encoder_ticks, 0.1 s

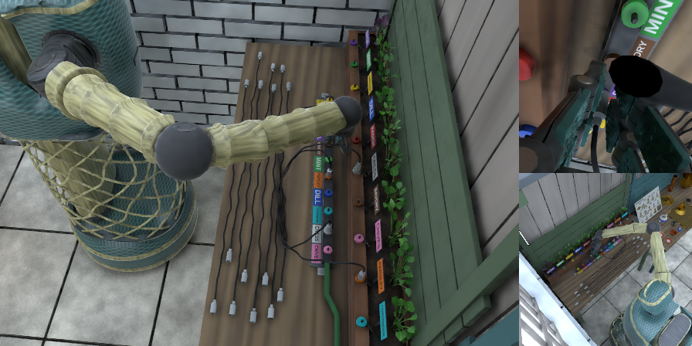R joints 113 41 52 93 130 52 122, 817 -168 101, 0 43 -90, -100 2 1, 13. Torso joints 599. Base. Camera 649 -1117 1246, -3 57 -82, 100 6 0
3329,2513,2641,3102,3529,2641,3438,13,599,0,0,2048

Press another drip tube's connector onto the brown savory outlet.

3318,2519,2636,3109,3523,2625,3434,0,599,0,0,2048
